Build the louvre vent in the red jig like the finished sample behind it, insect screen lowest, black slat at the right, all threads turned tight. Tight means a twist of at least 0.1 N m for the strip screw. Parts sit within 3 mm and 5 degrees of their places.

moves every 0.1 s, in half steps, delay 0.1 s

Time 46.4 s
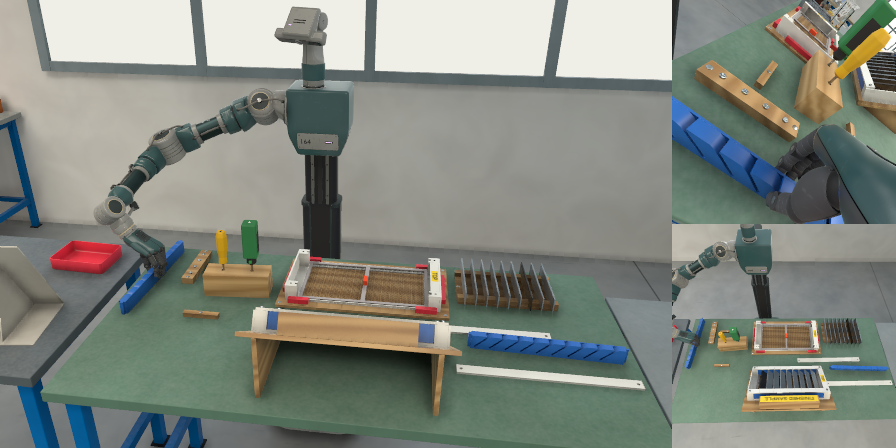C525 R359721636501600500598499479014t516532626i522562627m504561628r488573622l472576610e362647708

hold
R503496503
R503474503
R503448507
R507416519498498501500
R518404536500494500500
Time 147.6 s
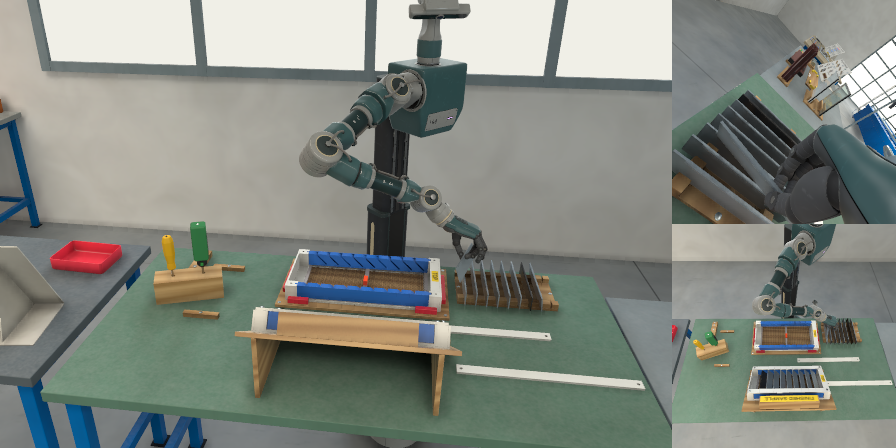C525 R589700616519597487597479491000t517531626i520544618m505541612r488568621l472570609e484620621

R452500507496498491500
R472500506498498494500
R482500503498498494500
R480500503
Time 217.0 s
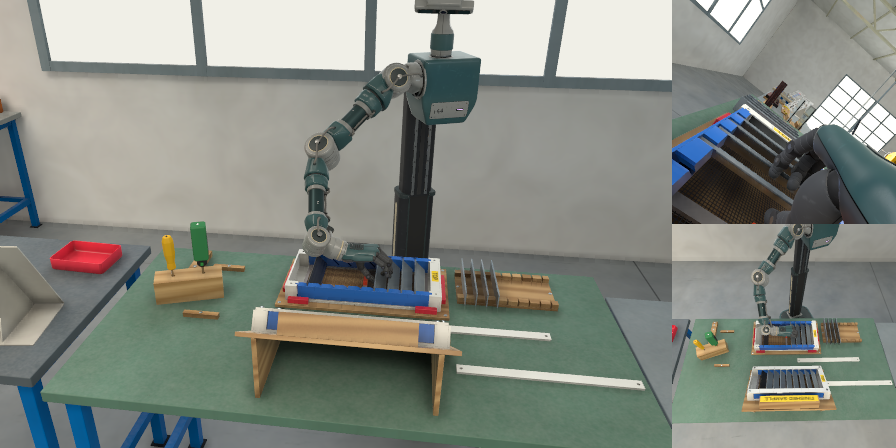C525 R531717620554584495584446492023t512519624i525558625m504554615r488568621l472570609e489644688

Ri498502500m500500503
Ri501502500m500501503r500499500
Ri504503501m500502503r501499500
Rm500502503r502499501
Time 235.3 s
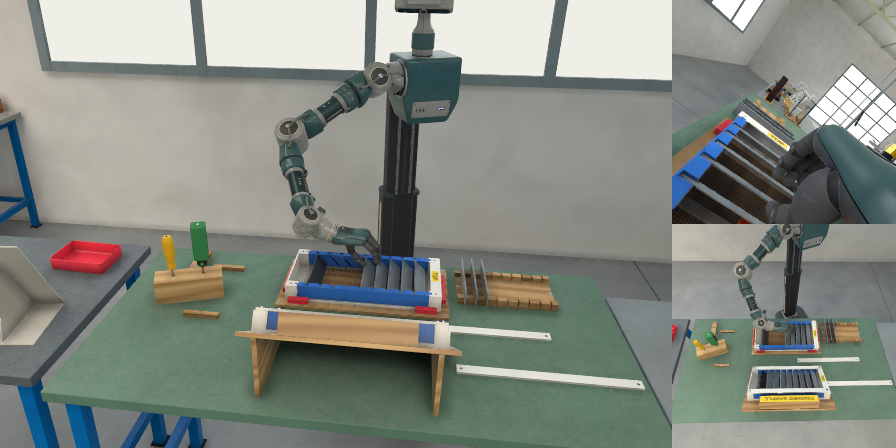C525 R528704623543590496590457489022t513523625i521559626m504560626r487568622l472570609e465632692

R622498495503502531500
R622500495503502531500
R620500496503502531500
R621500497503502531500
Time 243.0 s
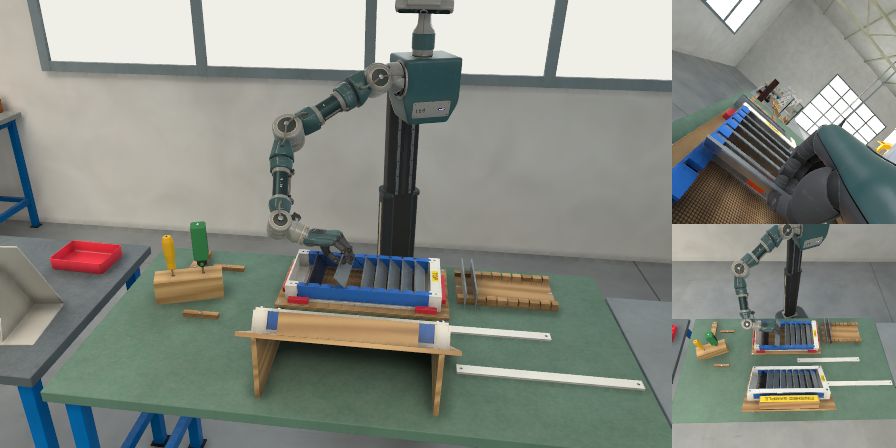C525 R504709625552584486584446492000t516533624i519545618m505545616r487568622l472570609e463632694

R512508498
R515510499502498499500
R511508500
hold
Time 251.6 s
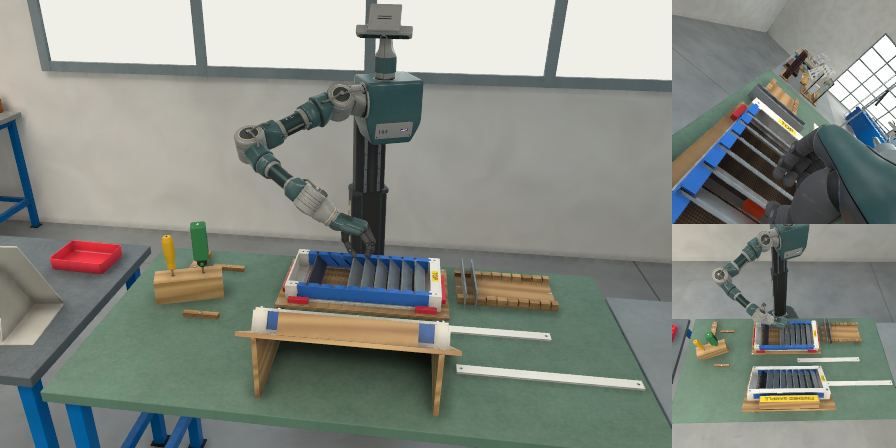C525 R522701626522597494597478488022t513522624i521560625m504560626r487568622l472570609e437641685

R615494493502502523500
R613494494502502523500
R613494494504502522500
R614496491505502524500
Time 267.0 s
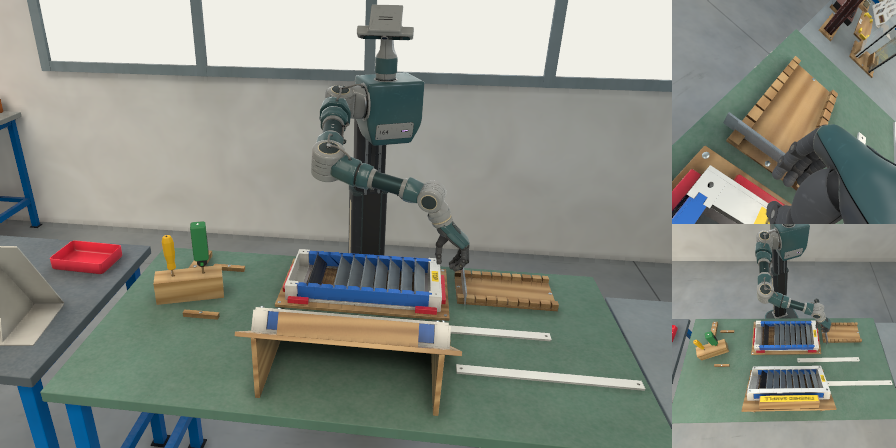C525 R585708621475597505596525487022t512523624i521559626m504560626r487568622l472570609e501639653

R575534500501502519500
R541546502500502511500
R513550501
R503540501
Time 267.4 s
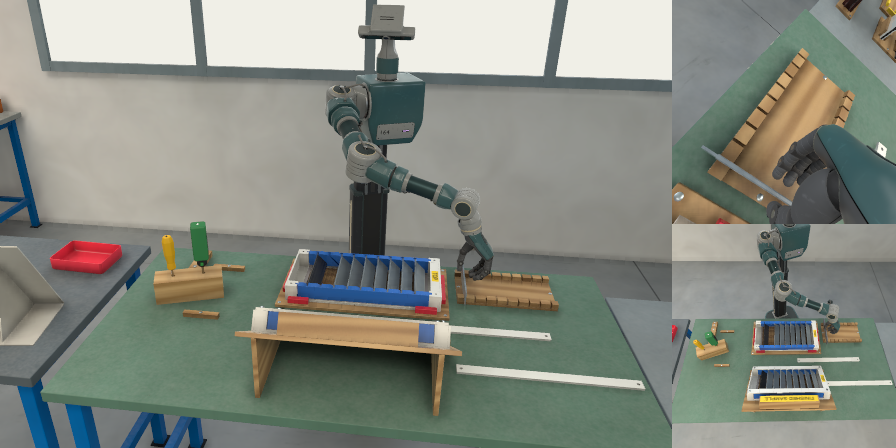C525 R596716621466594506593535485022t512523624i521559626m504560626r487568622l472570609e519642655

R499522503
R501508502
hold
hold
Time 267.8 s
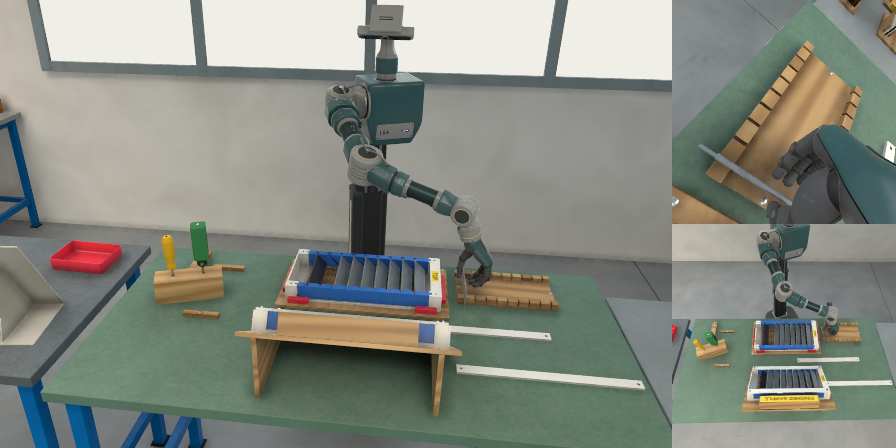C525 R596719620466594506593534485022t512523624i521559626m504560626r487568622l472570609e520644656

R501498504t501509500i499492498m500493498
Rt502512500i499487495m501487493
Rt501510500i499488495m501487493
Ri500492496m500491494
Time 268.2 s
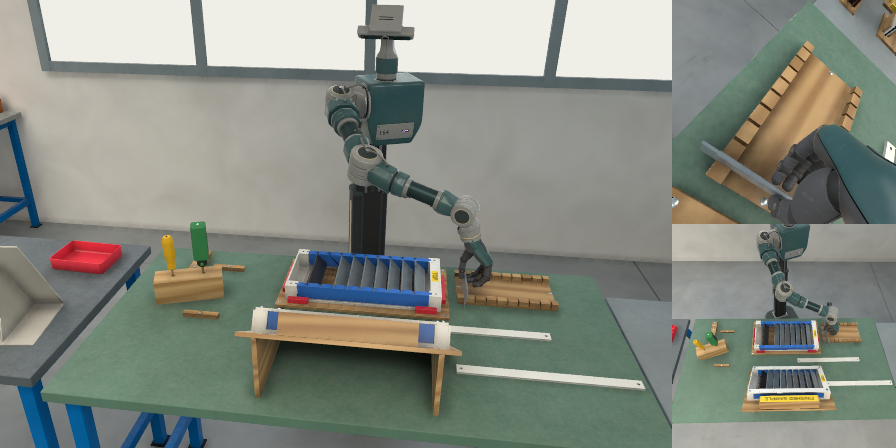C525 R596719620466594506593534485001t514531624i520548621m505548620r487568622l472570609e519644656

Rt501506500i500495497m500495495
Rt501508499i500494496m500493494
Rt502510499i499493496m501492493
Rt502513497i499493495m500491492
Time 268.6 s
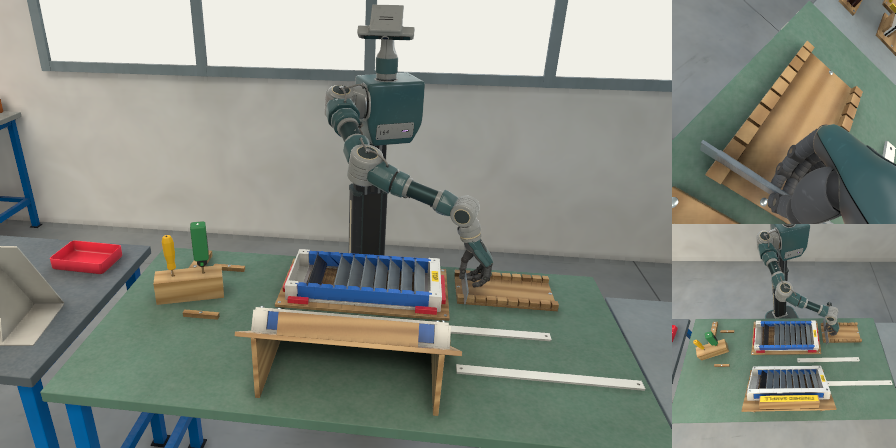C525 R596719620466594506593534485000t514531625i521545619m505545617r487568622l472570609e519644656

Rt503515496i499493495m500490491
Rt503517494m501490491
Rt503518493
hold
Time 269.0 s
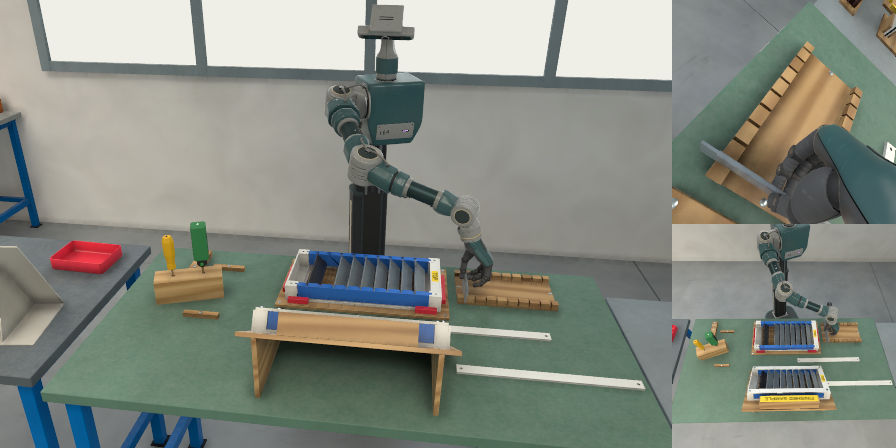C525 R596719620466594506593534486000t514531625i520543618m505544615r487568622l472570609e520644656

R499498503498500501500
hold
R499484503
R499462503
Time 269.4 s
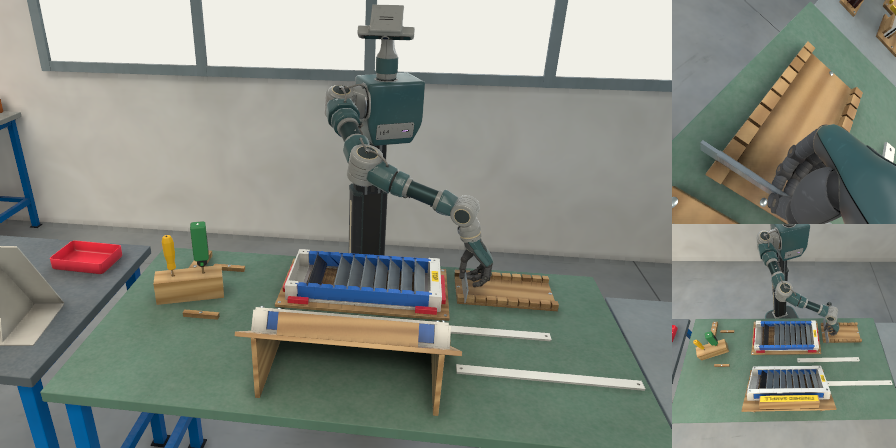C525 R596719621466594505593534486000t514531625i520543617m505544615r487568622l472570609e519643656

R491434504
R479412506499500496500
R452418507496498491500
R416450510496498482500
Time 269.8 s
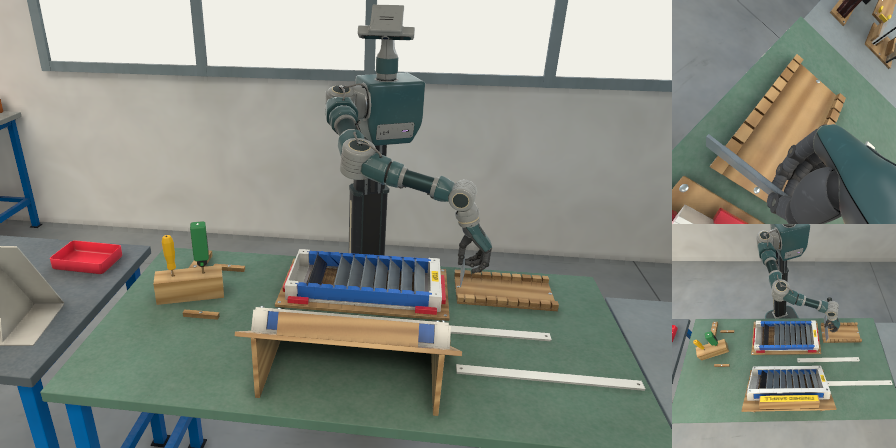C525 R591703621469595503594531486000t515531625i521543618m505543614r487568622l472570609e509636652

R389480512494498479500
R379492513493496475500
R380494515493496475500e348504538
R382496516493496475500
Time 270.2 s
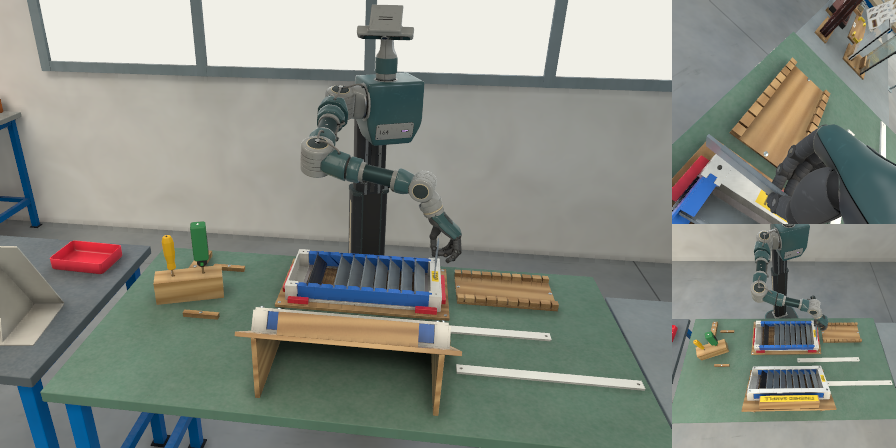C525 R568700622486599497598514487000t515531625i521543618m505543614r487568622l472570609e477636656

R385496513493496475500
R385496513493496475500
R383496512493496475500
R383496512493496475500
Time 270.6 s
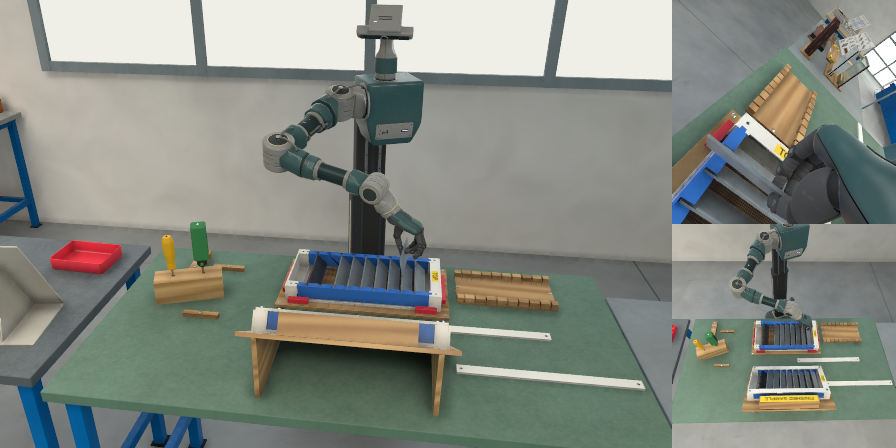C525 R545700624504600491599495489000t515531625i521543618m505543614r487568622l472570609e450637671

R385496511493496475500
R385498511493496475500
R385502511492496473500
R383506512492496473500
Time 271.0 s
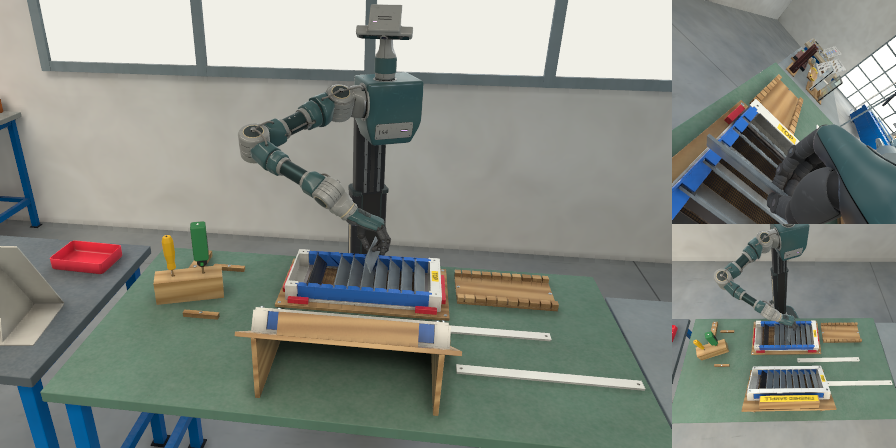C525 R521699626522596486597476492000t515531625i521543618m505543614r487568622l472570609e433635689

R385510511493496475500
R385510511493494475500
R386512510491494476500
R388512510490496474500
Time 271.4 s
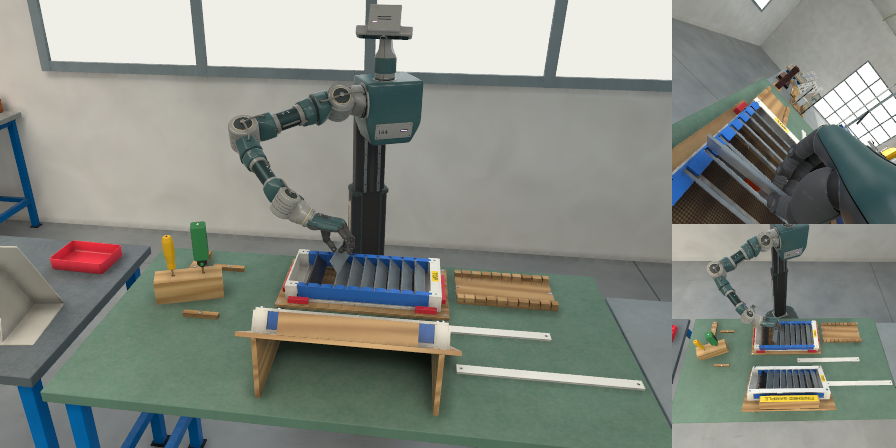C525 R497701628540590482591459497000t515531625i521543618m505543614r487568622l472570609e426633701

R403510509492498478500
R426508507494498483500
R456504503496498491500
R484502504499498496500
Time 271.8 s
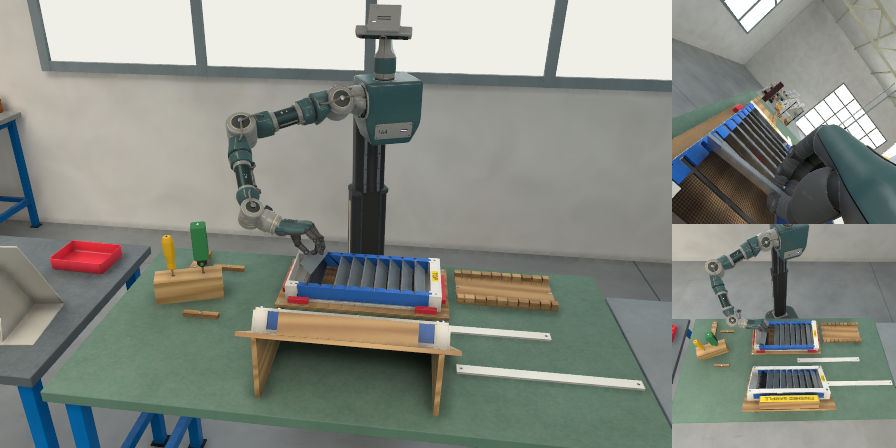C525 R481703628551583478585448501000t515531625i521543618m505543614r487568622l472570609e425633703

hold
hold
hold
R504502500508496499500
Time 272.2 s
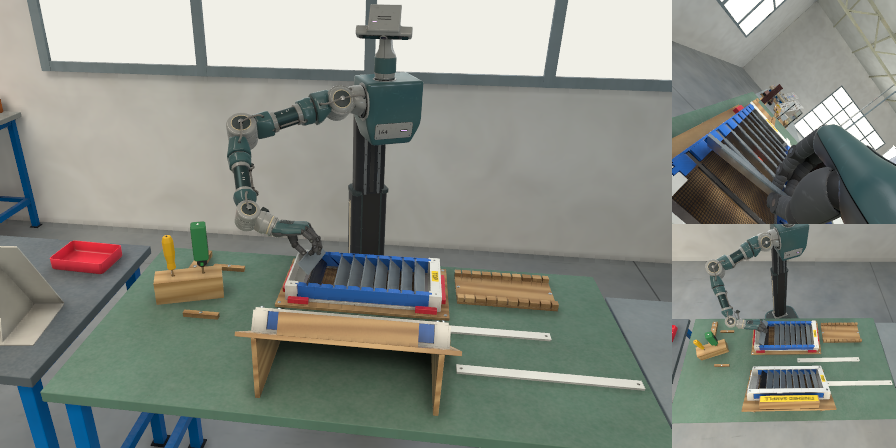C525 R481703629551583478585448501000t515531625i521543618m505543614r487568622l472570609e425633703

R508506499517494500500
R512510498517492500500
R510508498515494501500
R511506500
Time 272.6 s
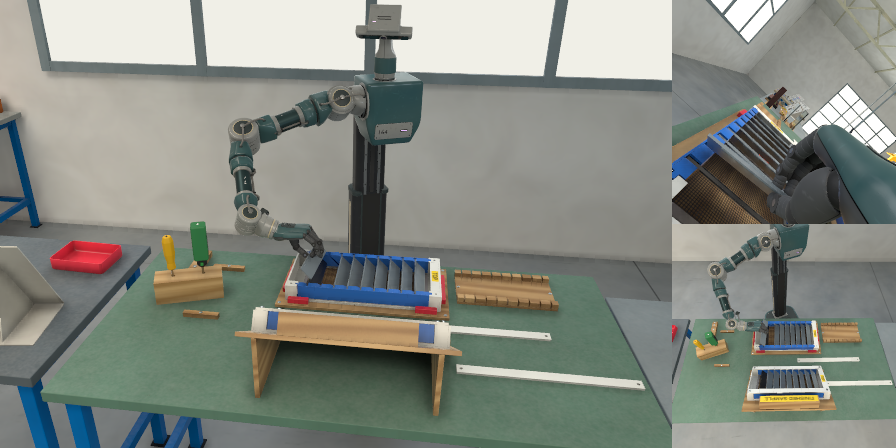C525 R482705628553584490585447499000t515531625i521543618m505543614r487568622l472570609e427637700

R509504501
R510506503
R508508504
R508506505500498500500
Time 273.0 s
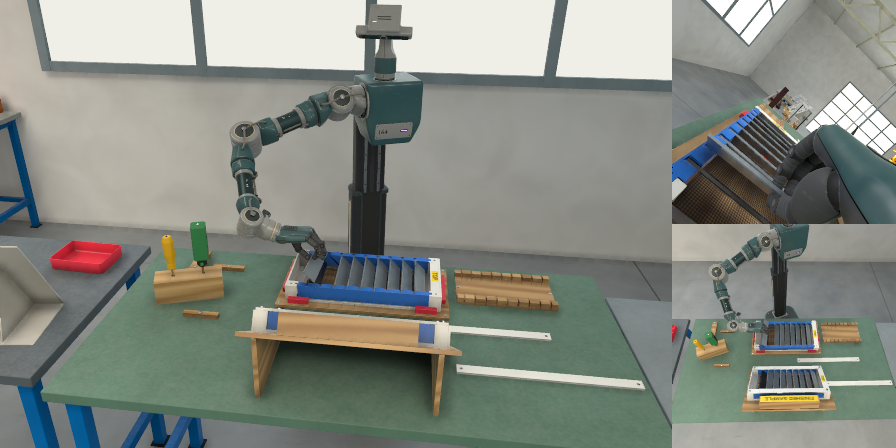C525 R484707628553585491585447499000t515531625i521543618m505543614r487568622l472570609e428639699

R508504505
R508504504502496499500
R509504501504496499500
R508506499506496500500
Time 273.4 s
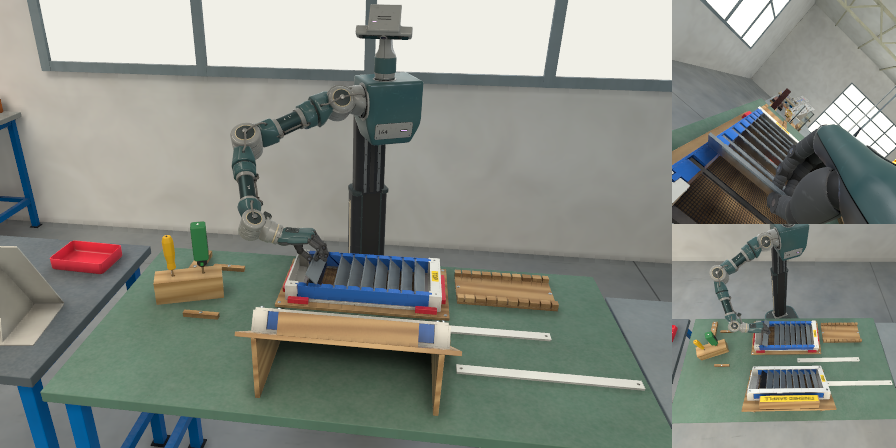C525 R485708628553584494585447500000t515531625i521543618m505542614r487568622l472570609e429640697

R508506499506496500500
R510510498504496499500
R515512499502496499500
R511508500
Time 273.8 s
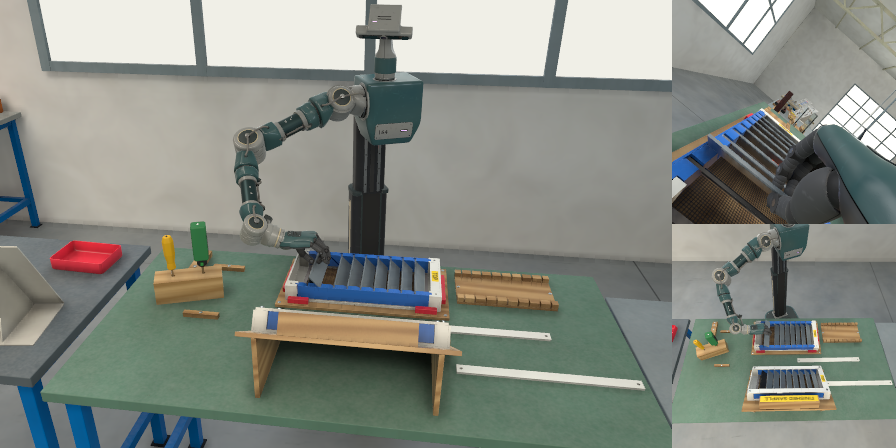C525 R487710628554584498584446500000t515531625i521543618m505542613r487568622l472570609e432643695

hold
hold
R509508501
R517516500
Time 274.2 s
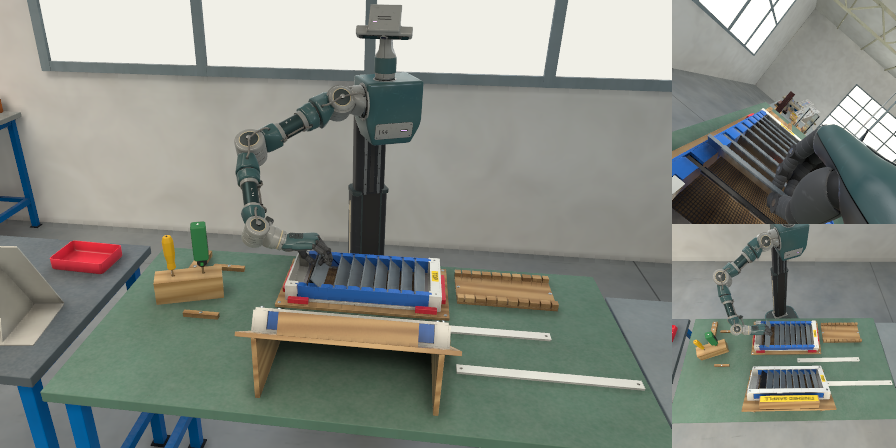C525 R488711627554584498584446501000t515531625i521543618m505542613r487568622l472570609e432644694

R522520500
R522520500
R517516500
R513512501
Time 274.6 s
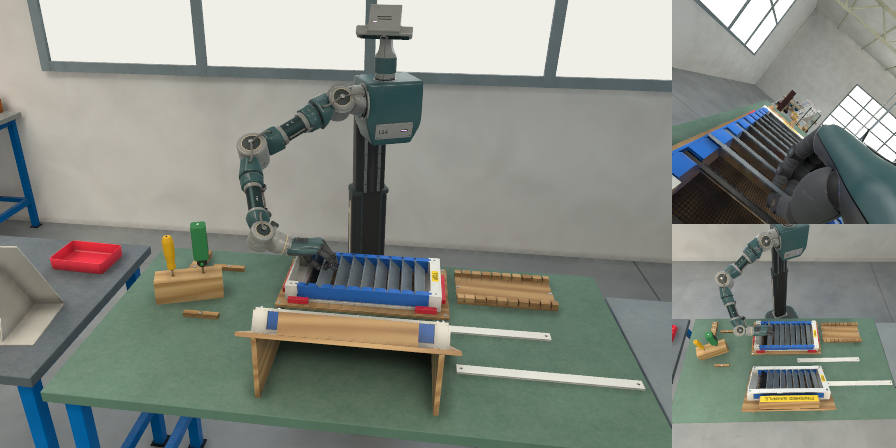C525 R492715627554584499584446501000t515531625i521544618m505543613r487568622l472570609e434647693

R507506502
hold
hold
Rt498494500i501507504m499507506
Rt498490500i501513506m499511508
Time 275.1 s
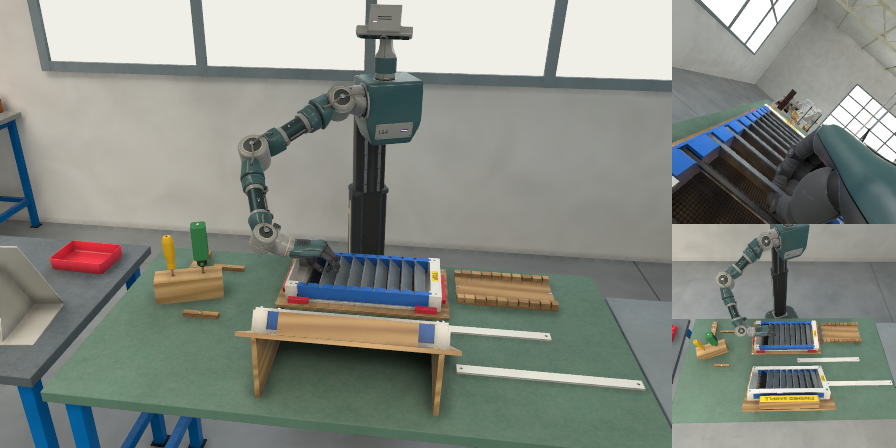C525 R493716627554584498584446501000t515530625i521545618m505543614r487568622l472570609e435648692

Rt497486499i500513506m499512508
Ri500514504m499512506
Rt499489500i500505502m499509505
Rt500492501i501500500m499504503
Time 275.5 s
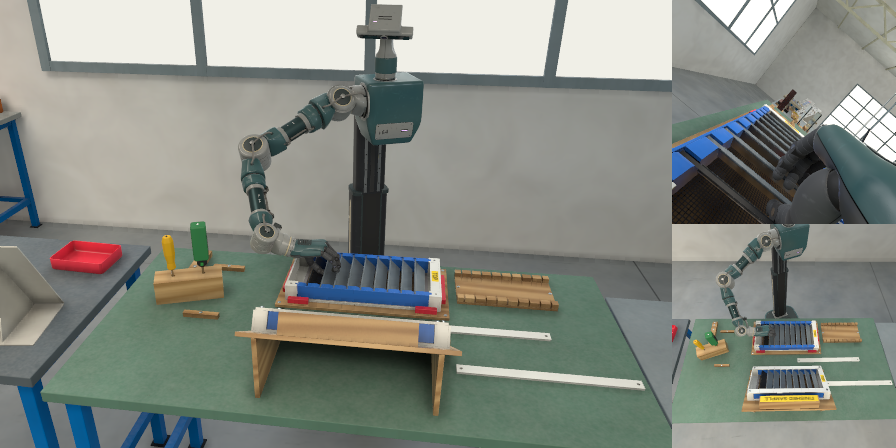C525 R493716627554584498584446501023t513522624i521561625m503559624r487568622l472570609e435647692

Rt501497502i501496499
Rt502501502i500497499
Rt503504502
Rt503507501
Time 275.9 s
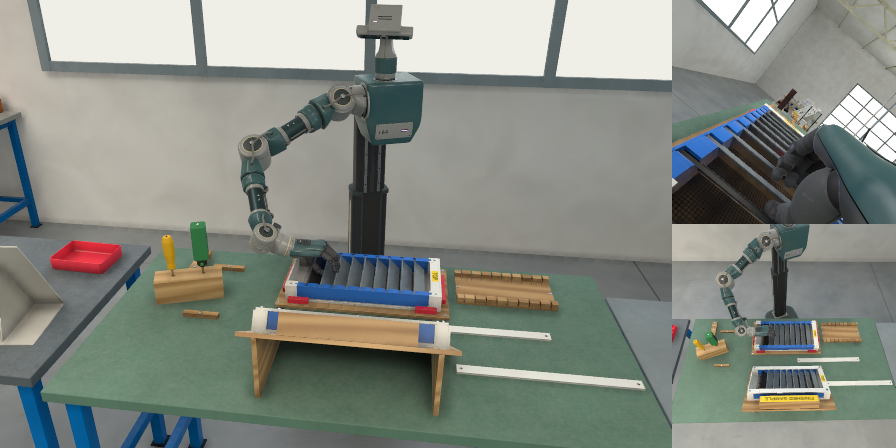C525 R493716627553585498585447501019t514524626i522557624m503559625r487568622l472570609e435647692

Rt503507500
Rt501504498
Rt498499499i500501501m501500500
Rt497495498
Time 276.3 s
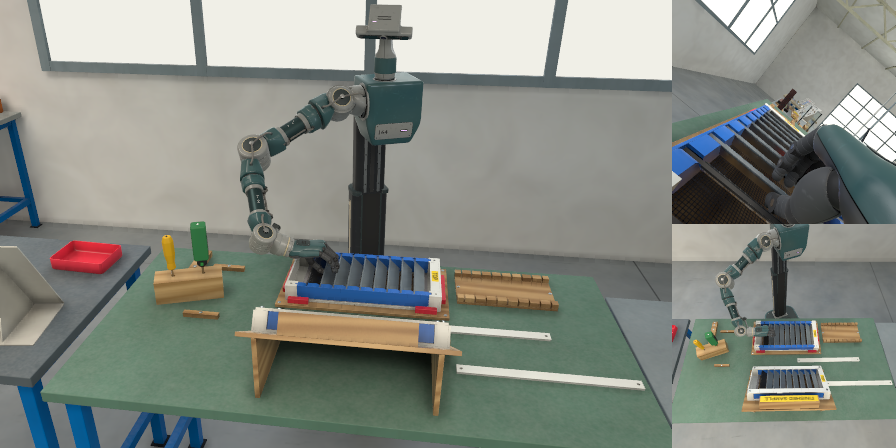C525 R493716627554584498584446501014t516530625i522557624m503559625r487568622l472570609e435647693

Rt497492498
R503496501t498496499i500501500
hold
Rt499498502
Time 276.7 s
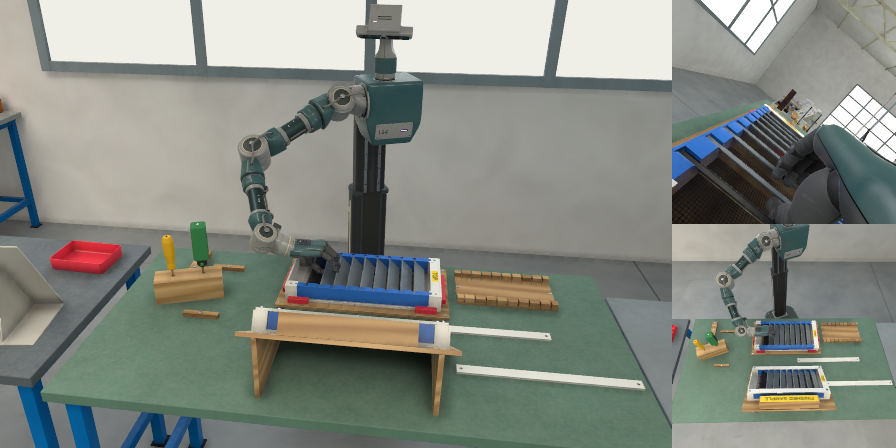C525 R493716627554584498584446501019t514525623i522559625m504559625r487568622l472570609e435647692

Rt500499502
Rt501501502
R503498503500500504500t501503501
R503498503500500513500
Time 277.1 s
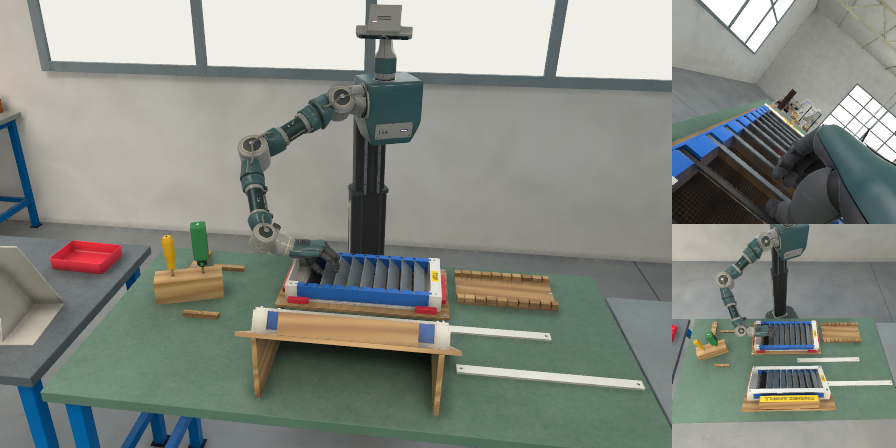C525 R493716627553585498585447501019t514526626i522559625m504559625r487568622l472570609e435647693

R498492505503500520500t500501499
R491484505504500528500
R487470505504502533500
R489452504504500533500
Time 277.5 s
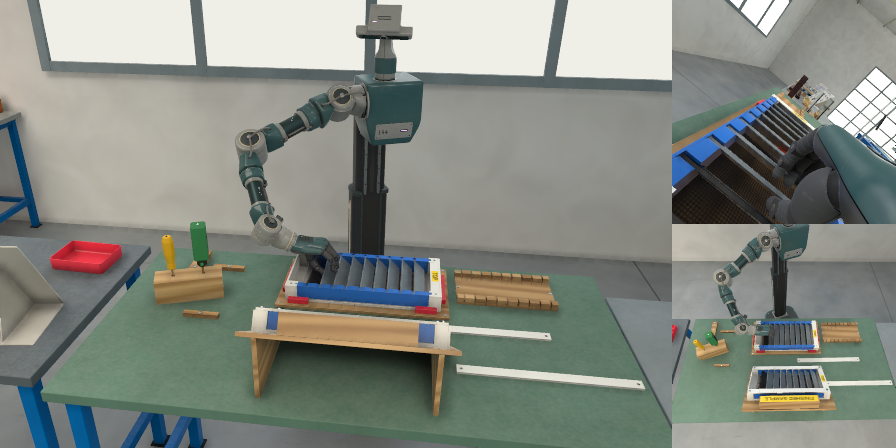C525 R491713627537593501593463499017t514527625i522559625m504559625r487568622l472570609e432641693

R493444503504500526500
R497450503503500520500
R499466503502500512500
R501482502
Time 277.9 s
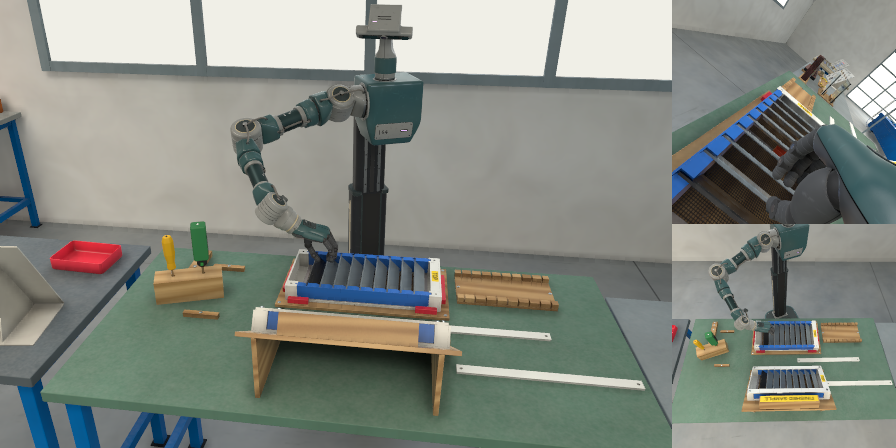C525 R489704627522597503597478498018t514527625i522559625m504559625r487568622l472570609e429634694

hold
hold
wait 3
R500500504
hold
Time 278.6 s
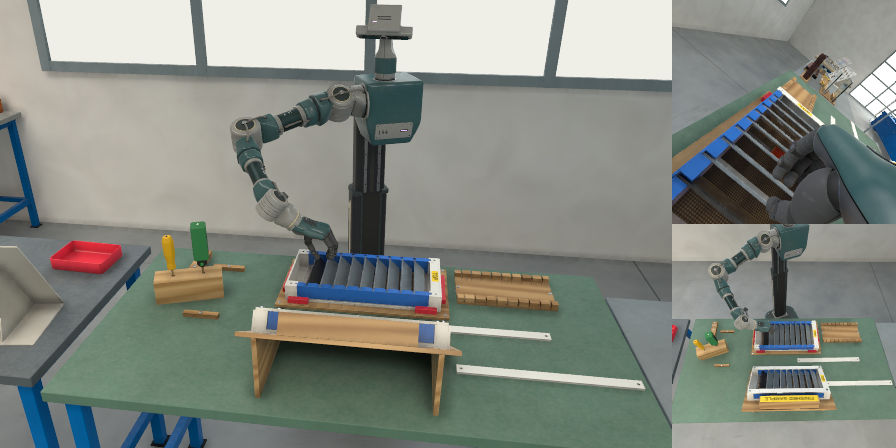C525 R489704627522597503598478499018t514527625i522559625m504559625r487568622l472570609e429634695

hold
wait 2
B502503499
B504509496
B508517493
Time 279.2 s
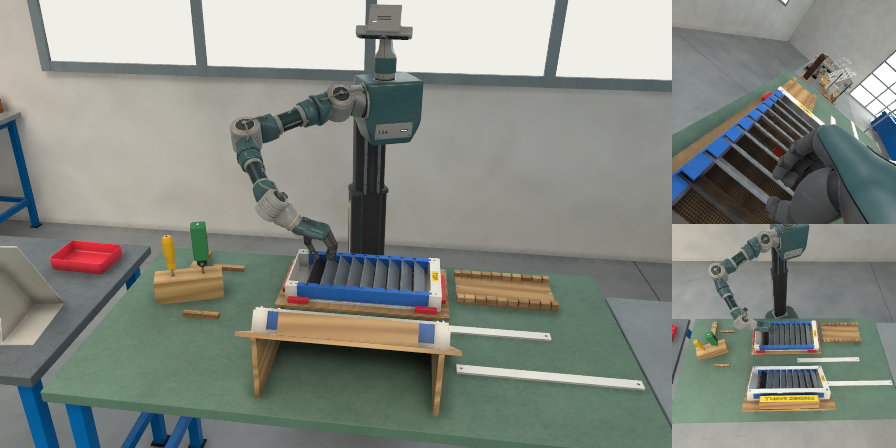C525 R488704628522597503597478498018t514527625i522559625m504559625r487568622l472570609e430634695

R507498502 B511523491
B515530489
B517536486
B520541484
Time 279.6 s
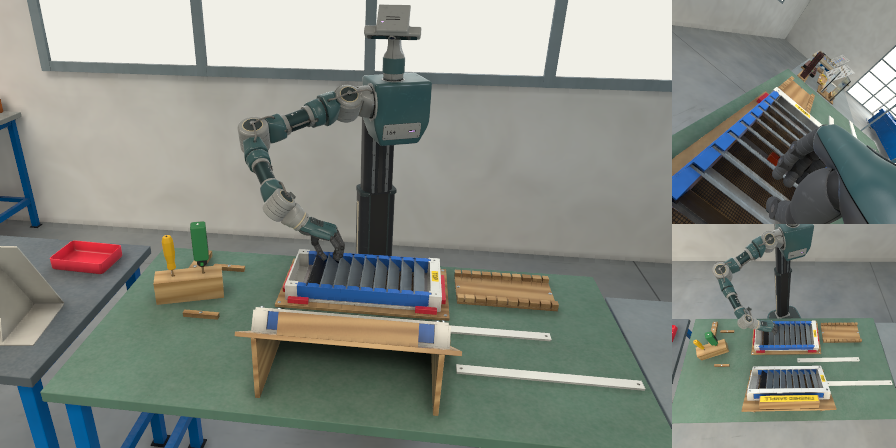C525 R496704627522597502597478496018t514527625i522559625m504559625r487568622l472570609e441634695

B523546482
B526551480
B528555477
B529559476
